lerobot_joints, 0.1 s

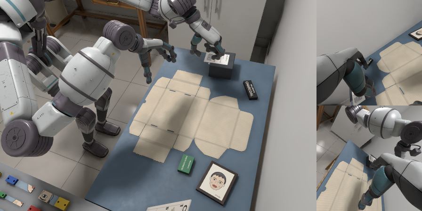R joints 82 45 -48 126 66 -75 -13, 635 -60 214, 32 -6 -95, 25 97 3, 119, tips 21 -14 152, 30 130 154, 6 130 155. L joints 80 27 -42 107 31 -99 45, 786 86 195, 1 1 -100, -100 1 -1, 26, tips 24 -26 133, 25 -91 135, 9 -54 93. Torso joints 433. Base. Camera 973 -712 881, -31 55 -78, 91 40 -8
{"right_j1.pos": 82.0, "right_j2.pos": 44.6, "right_j3.pos": -48.5, "right_j4.pos": 125.6, "right_j5.pos": 66.1, "right_j6.pos": -74.6, "right_j7.pos": -13.5, "right_grip.pos": 100, "right_thumb_x.pos": 21.4, "right_thumb_y.pos": -13.6, "right_thumb_z.pos": 151.9, "right_index_x.pos": 29.9, "right_index_y.pos": 129.6, "right_index_z.pos": 153.6, "right_middle_x.pos": 5.8, "right_middle_y.pos": 130.3, "right_middle_z.pos": 154.5, "left_j1.pos": 80.4, "left_j2.pos": 27.2, "left_j3.pos": -42.3, "left_j4.pos": 106.9, "left_j5.pos": 30.7, "left_j6.pos": -98.9, "left_j7.pos": 44.9, "left_grip.pos": 22, "left_thumb_x.pos": 24.1, "left_thumb_y.pos": -25.6, "left_thumb_z.pos": 133.1, "left_index_x.pos": 24.8, "left_index_y.pos": -90.5, "left_index_z.pos": 135.3, "left_middle_x.pos": 9.0, "left_middle_y.pos": -54.3, "left_middle_z.pos": 92.8, "t1.pos": 433.1, "forward.pos": 0.0, "left.pos": 0.0, "turn_left.pos": 0.0}

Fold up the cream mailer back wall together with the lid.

{"right_j1.pos": 80.0, "right_j2.pos": 44.9, "right_j3.pos": -49.2, "right_j4.pos": 125.4, "right_j5.pos": 64.4, "right_j6.pos": -72.9, "right_j7.pos": -14.3, "right_grip.pos": 100, "right_thumb_x.pos": 21.4, "right_thumb_y.pos": -11.6, "right_thumb_z.pos": 152.9, "right_index_x.pos": 29.9, "right_index_y.pos": 127.6, "right_index_z.pos": 154.6, "right_middle_x.pos": 5.8, "right_middle_y.pos": 128.3, "right_middle_z.pos": 154.5, "left_j1.pos": 80.8, "left_j2.pos": 26.0, "left_j3.pos": -42.9, "left_j4.pos": 103.4, "left_j5.pos": 30.6, "left_j6.pos": -97.6, "left_j7.pos": 43.9, "left_grip.pos": 23, "left_thumb_x.pos": 24.1, "left_thumb_y.pos": -25.3, "left_thumb_z.pos": 133.8, "left_index_x.pos": 24.7, "left_index_y.pos": -90.7, "left_index_z.pos": 135.3, "left_middle_x.pos": 8.6, "left_middle_y.pos": -54.3, "left_middle_z.pos": 92.2, "t1.pos": 433.1, "forward.pos": 0.2, "left.pos": -0.1, "turn_left.pos": 0.0}
